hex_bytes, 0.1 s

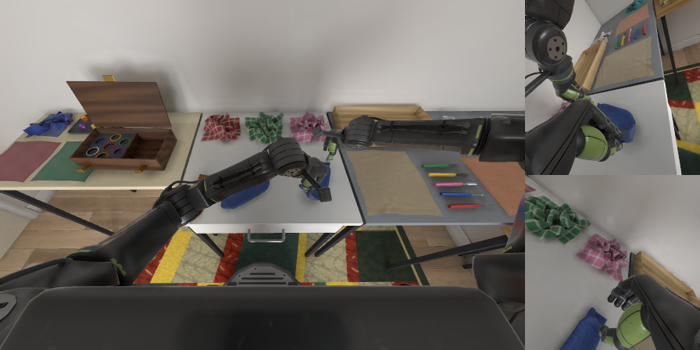R 249 502 450, 0 100 0, 14 0 99, 40, tips 14 19 124, 21 74 126, 4 74 126, -13 74 122, -28 76 109. L 145 472 282, 0 100 0, -83 0 -55, 0, tips 15 -37 126, 23 -48 125, 4 -48 126, -13 -47 122, -28 -49 109. Base. Head 0 55. Camera 1362, 0 82 57, 100 0 0

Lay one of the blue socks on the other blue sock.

8007CA84D7F88038299968008008008008008007FF7F2801800800800800800800800800800800800800FFF800800800800800800800800800800800800800800800800800800800800
